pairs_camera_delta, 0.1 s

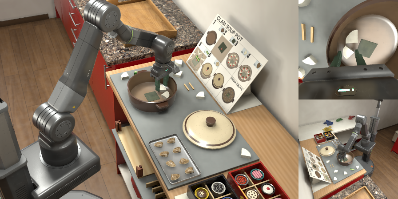R 57 -63 1758, -2 74 67, -71 46 -53, 41. Base. Camera 1179, 2 -74 -67

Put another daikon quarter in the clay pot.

position x=+3 y=-37 z=-28 rotation rx=+0.0 ry=+0.4 rz=+0.4 | base forward=+0 left=+0 turn_left=+0.0
